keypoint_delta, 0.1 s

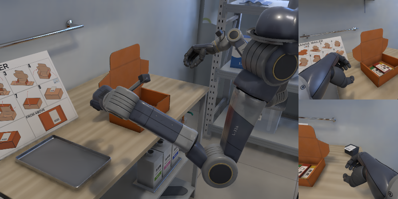R 199 449 1327, -52 80 -30, -70 -19 69, 19, tips 16 31 123, 21 65 125, 4 67 125, -13 69 122, -28 71 109. L -108 443 872, 11 78 62, 72 37 -59, 27, tips 15 -26 125, 21 -68 125, 4 -68 125, -13 -69 122, -27 -71 109. Base. Camera 1372, 1 43 90, 100 -2 0

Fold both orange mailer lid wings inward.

R487508499480484489477482509t499493501i500503501m500502501r500500500l500500500 L494505502504490516489489510t500500500i500500500m500500500r500500500l500500500 B500500500
